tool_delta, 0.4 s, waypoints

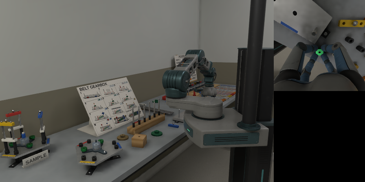R 507 474 1498, 1 100 0, 78 0 62, 21, tips 0 -20 157, 21 0 158, 0 20 157, -19 0 158. Base. Camera 492, -1 22 98, 100 4 0

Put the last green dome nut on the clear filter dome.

R500500473500500500485t500511495i484500492m500486493r517500491
